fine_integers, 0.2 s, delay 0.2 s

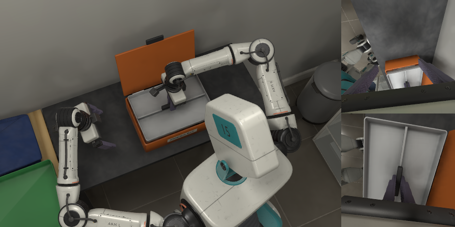R 452 -83 109, 0 0 -100, 96 -27 0, 13. L 495 200 200, -2 -40 -92, 96 -27 10, 128. Base. Camera -89 434 1636, 31 -29 -91, -63 -78 4
45212,-8341,10932,25032,18982,16,1344,49474,19968,19986,22481,16649,-3689,12800,0,0,0

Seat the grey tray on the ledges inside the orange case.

45230,-8298,8481,24994,19002,38,45,49457,19968,20000,22480,16646,-3686,12800,-14,-1,0
